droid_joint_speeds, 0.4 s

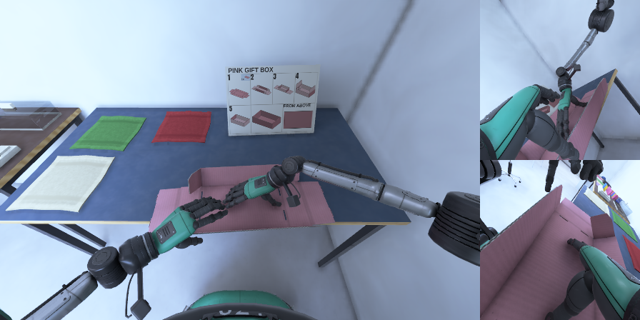R joints 54 38 -79 88 91 -51 -54, 415 -50 -5, -5 0 -100, 0 100 0, 96, tips 16 -37 105, 26 140 102, 5 151 105, -17 141 102, -31 125 84. L joints -33 47 -12 129 129 -19 -105, 301 78 101, 40 -58 -71, -41 58 -70, 96, tips 15 12 123, 21 -105 125, 4 -106 126, -13 -107 122, -28 -104 102. Torso joints 301. Base. Head 0 44. Camera 111 0 575, 67 0 -74, 0 -100 0

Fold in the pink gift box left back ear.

[0.00, 0.00, 0.00, 0.00, 0.00, 0.00, 0.00, 0.00, 0.000, 0.000, 0.000, 0.000, 0.000, 0.000, 0.000, 0.000, 0.000, 0.000, 0.000, 0.000, 0.000, 0.000, 0.000, 0.07, -0.05, -0.05, -0.08, -0.03, -0.03, -0.01, 0.00, 0.000, 0.000, 0.000, 0.000, 0.000, 0.000, 0.000, 0.000, 0.000, 0.000, 0.000, 0.000, 0.000, 0.000, 0.000, 0.000, 0.000, 0.000, 0.000, 0.00, 0.00]
